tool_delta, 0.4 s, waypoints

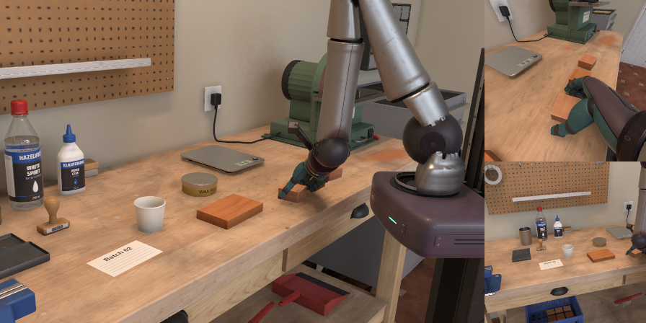R 149 464 1248, -51 81 30, 46 -3 89, 84, tips 15 -3 124, 21 96 125, 4 96 125, -13 97 121, -28 98 106. Camera 490, 2 30 95, 100 -5 0

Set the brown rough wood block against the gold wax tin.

R500500500500500500489t500506500i500494500m500495500r500494500l500504498
